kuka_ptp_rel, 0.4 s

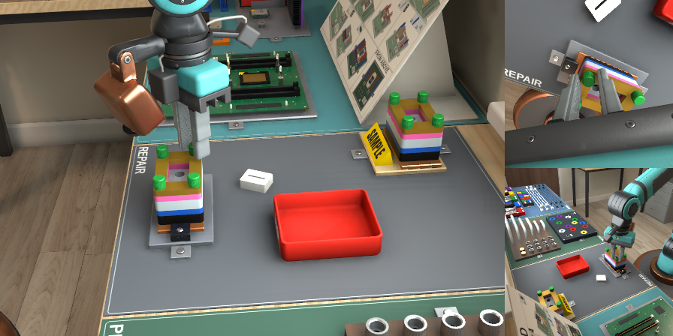R joints -34 -2 115 0 66 153, 517 307 82, 0 0 -100, 88 -48 0, 22. Camera 851 -328 506, -31 78 -55, 94 35 -3

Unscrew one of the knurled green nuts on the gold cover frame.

PTP_REL {A1 -0.02, A2 0.03, A3 0.01, A4 0.01, A5 0.00, A6 -28.87}
GRIP(3.2)
